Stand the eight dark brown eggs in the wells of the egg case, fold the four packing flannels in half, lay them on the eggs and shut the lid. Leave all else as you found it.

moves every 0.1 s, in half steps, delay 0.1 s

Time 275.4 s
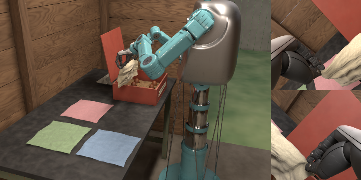C524 R500637699480598505405479523000t515532624i521545624m503548625e591628714 L484637649481598508590521461000t511454621i522451625m503449625e523608560

B499437497
B499441498
B500446499
B500453499
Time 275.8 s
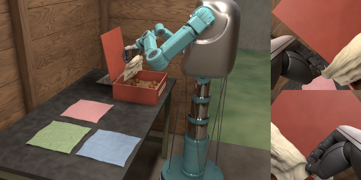C524 R509637726480598505405479524000t515532624i521545624m503548625e600628741 L492637677481598508590521461000t511454621i522451625m503449625e531608588

B500460498
B500469498
B500479499
B500489500
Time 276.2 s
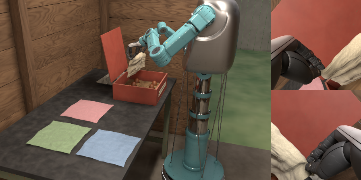C524 R514637743480598505405479524000t515532624i521545624m503548625e606628758 L497637693481598508589521460000t511454621i522451625m503449625e536608606

hold
hold
hold
hold
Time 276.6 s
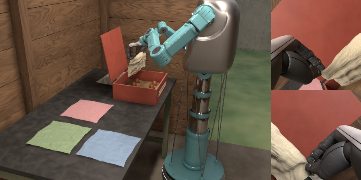C524 R514637743480598505405479524000t515532624i521545624m503548625e607628761 L497637694481598508589521460000t511454621i522451625m503449625e537608608

hold
hold
hold
hold
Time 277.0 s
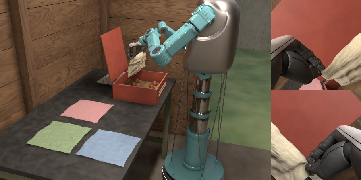C524 R514637743480598505405479524000t515532624i521545624m503548625e607628761 L498637694481598508589521460000t511454621i522451625m503449625e537608608

hold
hold
hold
hold
R494506499 L494504499
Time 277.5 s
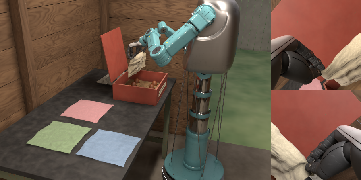C524 R514637743480598505405479524000t515532624i521545624m503548625e607628761 L498637694481598508589521460000t511454621i522451625m503449625e537608608

R486512499502500502500 L486512499502500502500
R474520499501498506500 L476522499503498505500
R464528499500498508500 L466530497503498507500
R457534499502498509500 L462534496503498507500
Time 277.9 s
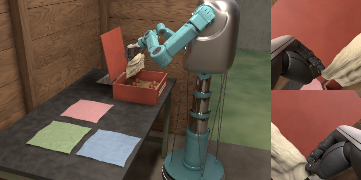C524 R510640743477597506406477523000t515532624i521545624m503548625e606629760 L494640694479597509589523461000t511454621i522451625m503449625e537609608

R455536499502498509500e487494505 L460536496503498507500
R457536499502498509500e482488517 L460538496504498509500
R463538500501498506500e486492509 L464538499504500509500
R473538501501498506500e495498497 L474538499503500507500
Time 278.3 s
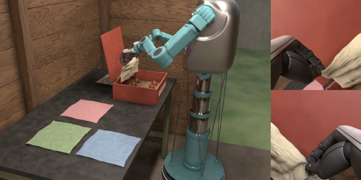C524 R501648743472596507407471522000t515532624i521545624m503548625e604627761 L485648693473596511588529463000t511454621i522451625m503449625e539610608

R482540498501498506500e502504492 L484538499503500505500
R492540500e508506493 L492540500
R496540501501500504500e510506492 L496540501501500504500
R498538502e510504492 L498540502
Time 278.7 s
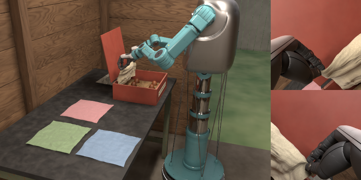C524 R497656743469595507408468520000t515532624i521545624m503548625e603628760 L481656694470595513587532463000t511454621i522451625m503449625e541613609

R498538500e508504493 L500538500502500502500
R500534500500500502500e504502499 L500534498
R500530500e503500505 L500530498
R502526500e501498506 L500528500
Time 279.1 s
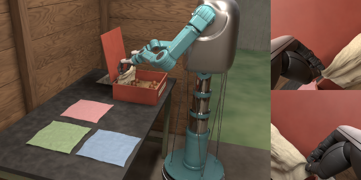C524 R497664743467594507408466520000t515532624i521545624m503548625e604628759 L481664693469594513587534463000t511454621i522451625m503449625e543615610

R502524500e499498506 L500528500
R500522500e500500502 L500526500
R500522500e500502498 L500524500
R500516500 L502518500
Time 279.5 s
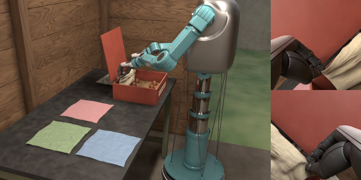C524 R497669743467594507408466520000t515532624i521545624m503548625e604628760 L481670694469594513587534463000t511454621i522451625m503449625e545617611

R500510500 L500512500
hold
hold
hold
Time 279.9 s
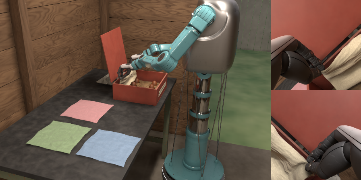C524 R497671743467594507408466520000t515532624i521545624m503548625e604628759 L481672694469594513587534463000t511454621i522451625m503449625e546618612

hold
hold
L500500498
R498500498
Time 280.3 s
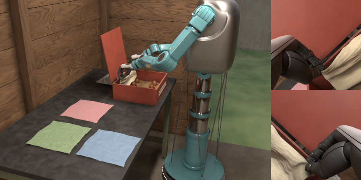C524 R497671743467594507408466520000t515532624i521545624m503548625e604628759 L481672694469594513587534463000t511454621i522451625m503449625e546618612

hold
R500500500
hold
hold
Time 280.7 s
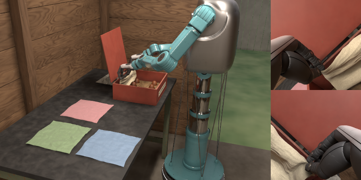C524 R497671743467594507408466520000t515532624i521545624m503548625e604628759 L481672693469594513587534463000t511454621i522451625m503449625e546618612

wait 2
R504502499 L502500498
R509502498502500502500 L509502498502498502500
R517504495 L515504495
R522508492501500504500 L522508492501500504500
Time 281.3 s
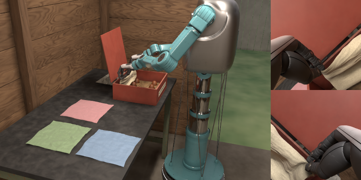C524 R498671743466594507408465520000t515532624i521545624m503548625e605629759 L482672693468594513587535464000t511454621i522451625m503449625e546618612

R526510491 L525510489501500504500
R528512492501500504500 L527512489501500504500
R526514491501500504500 L526512491501498504500
R526516491501502504500 L526514491501500504500
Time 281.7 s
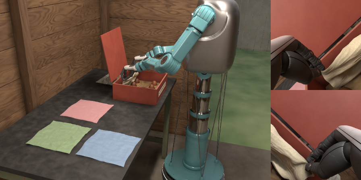C524 R503673741464593508409463520000t515532624i521545624m503548625e611631758 L487674691465593514586537464000t511454621i522451625m503449625e550621609

R524516491501500504500 L526516493504500503500e515506489
R524518491501500504500 L524516491502500502500
R524518493 L524518493502500502500
R524520493500500502500 L524520493502500502500
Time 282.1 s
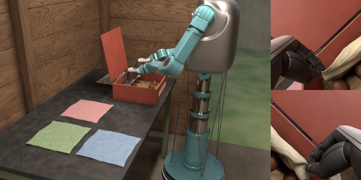C524 R508677739461592509411460520000t515532624i521545624m503548625e617633755 L492677690463592515585540465000t511454621i522451625m503449625e554622607

R522520494502500502500 L522520492502500502500
R522522494502500502500 L520520494
R520522494 L520522494500500502500
R520524494 L520522494
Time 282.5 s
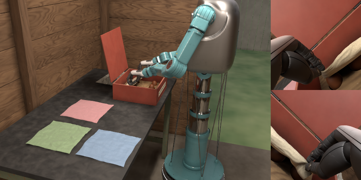C524 R513681738459591510411458520000t515532624i521545624m503548626e622634753 L497682688462591516584542466000t511454621i522451625m503449625e558624606

R518524493e511502494 L520522494
R516522493e511500494 L515520495
R511516496e509500494 L511516496
R507510497e505500495 L507510497
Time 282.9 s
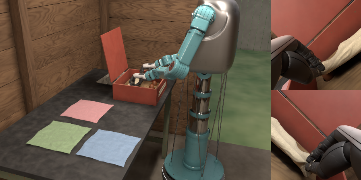C524 R517686736459591510411458520000t515532624i521545624m503548626e625634751 L501686687461591516584542465000t511454621i522451625m503449625e562626606

R504506499 L504504499
hold
L500500500
hold
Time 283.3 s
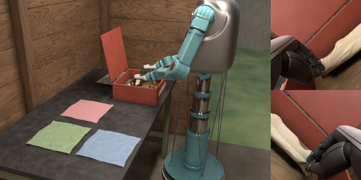C524 R518688736459591510411458520000t515532624i521545624m503548626e626634750 L502687687461591516584542465000t511454621i522451625m503449625e562626606

hold
R500502500 L500502500
R500504500498500498500 L500506500499500496500
R500508500497500493500 L500510500497500493500
R502512500498500489500 L500512498496500491500
R502516500497500487500 L502516498496500489500
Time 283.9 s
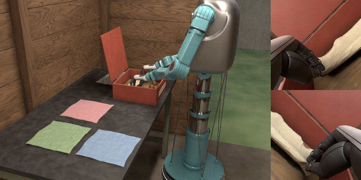C524 R518689736462592509410461520000t515532624i521545624m503548626e625634751 L502689687464592515585539465000t511454621i522451625m503449625e562626606

R500514500496500489500 L502516498496500489500
R500512500498500491500 L502512500498500491500
R500508500499500494500 L500506500499500494500
hold
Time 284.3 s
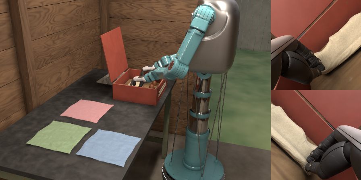C524 R519692736469595507408468521000t515532624i521545624m503548625e622634752 L503692686470595513588532464000t511454621i522451625m503449625e561626607

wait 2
Rt503531487i497484491m502491494 L500500500t507479490i497517492m501507496
Rt501516495i499500498m501503498 Lt505496498i499502498m501497499
Rt500497500i500516502m500517501 Lt504516502i500484501m501486501
Rt500490501i500523501m501518500 Lt504523503i499485500m501486500
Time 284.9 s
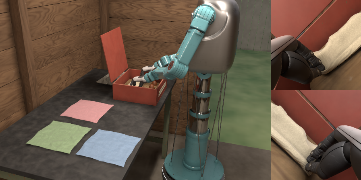C524 R519692736470595507407469521000t515533624i521547624m502549625e622634752 L503692686471595513588531464000t511454621i522450625m503448625e560626607

Rt500486501i500523500m501515499 Lt505526503i499479500m500490500
Rt500491501i500513500m502510500 Lt501515501i499488500m500491500
Ri500504500 Lt500505500i500494500
Lt500499500
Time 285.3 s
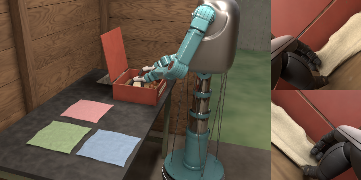C524 R519692736470595507407469521031t515523624i521571625m504567624e622634752 L503692686471595513588531464031t516478624i521430625m503434625e560626607

Rm500501500
hold
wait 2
R502492498t500498500i500503500m500503500 L502492500498500498500t499504500i500497500m501496500
R504482499498500498500t500492500i500509500m500509500 L502482498496500497500t499509500i500491500m501491500
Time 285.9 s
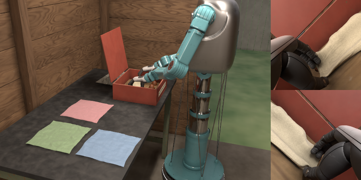C524 R519692736470595507407469521033t515523625i521570625m504570625e622634752 L503692686471595513588531464032t516477624i521429625m504430625e560626607

R506470499497500493500t500487500i500514500m500514500 L507468497497500495500t500514500i500486500m500486500
R509458498498500489500t500483500i500517500m500517500 L509458498496500491500t500517500i500483500m500483500e479484481
R511450494499500487500t500482500i500517500m500517500 L513450499494500489500t500518500i500483500m500482500e473480482
R513448495497500485500t500486500i500512500m500513500 L515448499493500486500t500513500i500488500
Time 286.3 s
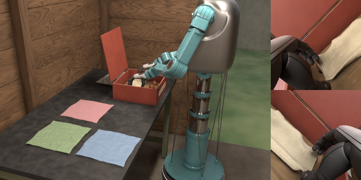C524 R520686735474596505406473521058t515511625i521584625m504584625e623633755 L504686686475596510589527463059t515490624i521416625m504416625e558624604

R516448493497500485500i500507500m500507500 L518448500493500484500
R518448493497500483500 L518446502493500484500
R518448493495500483500e485494515 L520448502493500484500
R516448493495500483500 L520448502493500484500
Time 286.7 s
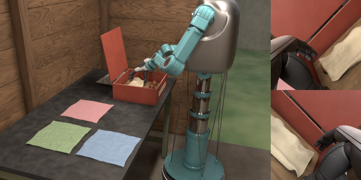C524 R524675734485599503404484522084t515497625i521596625m504596625e622632759 L509675686485599506591516462084t515502624i521404625m504404625e553620602

R516450493497500483500 L520450502493500484500
R516454493497500485500 L518456502495500485500
R511466494496500489500 L512468500496500489500
R507478497497500493500 L508478502497500493500
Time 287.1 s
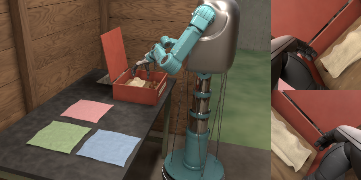C524 R528664732496600501403496522084t515497625i521597625m504596625e618631760 L513664686497600501592503462084t515503624i521404625m504404625e549618603

R502490498 L504490501
R500496500500500498500 L500496500
R500500500 L500500500498500500500
hold
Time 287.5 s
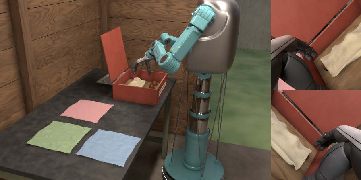C524 R529661732500600500402500522084t515497625i521597625m504596625e616631760 L514661686500600500592500462084t515503624i521404625m504404625e548617603

hold
B500501500
B500504500
B500509500
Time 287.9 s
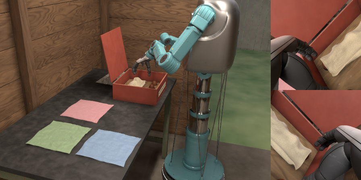C524 R529661732500600500402500522084t515497625i521597625m504596625e616631760 L514661686500600499592500462084t515503624i521404625m504404625e548617604

L498500498 B500515500
B500522499
B500528499
B500533499
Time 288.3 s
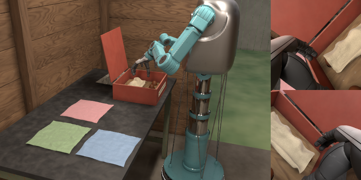C524 R527661726500600500402500522084t515497625i521597625m504596625e614631754 L512661680500600499592500461084t515503624i521404625m504404625e546617598

B499539499
B499544499
B500549499
B500553499
